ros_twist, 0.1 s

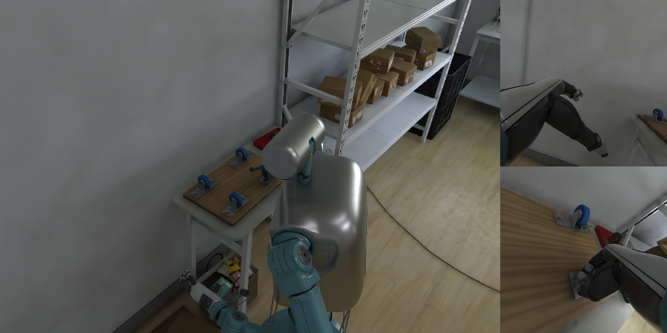R 302 -509 40, 1 0 -100, 30 -95 0, 2, tips 6 35 123, 18 59 124, 7 45 63. L 362 183 162, 33 -82 -47, -91 -13 -40, 96, tips 15 12 123, 21 -106 124, 4 -106 125. Base. Camera 12 957 1316, 19 -76 -63, -97 -24 0

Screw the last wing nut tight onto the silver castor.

right_twist: {linear: {x: 0.000, y: 0.000, z: 0.000}, angular: {x: 0.00, y: 0.00, z: 0.00}}
right_gripper: {position: 0.000}
right_thumb: {thumb_x: 0.000, thumb_y: 0.000, thumb_z: 0.000}
right_index: {index_x: 0.000, index_y: 0.000, index_z: 0.000}
right_middle: {middle_x: 0.000, middle_y: 0.000, middle_z: 0.000}
left_twist: {linear: {x: 0.000, y: 0.000, z: 0.000}, angular: {x: 0.00, y: 0.00, z: 0.00}}
left_gripper: {position: 0.096}
left_thumb: {thumb_x: 0.000, thumb_y: 0.000, thumb_z: 0.000}
left_index: {index_x: 0.000, index_y: 0.000, index_z: 0.000}
left_middle: {middle_x: 0.000, middle_y: 0.000, middle_z: 0.000}
cmd_vel: {linear: {x: 0.000, y: 0.000}, angular: {z: 0.00}}
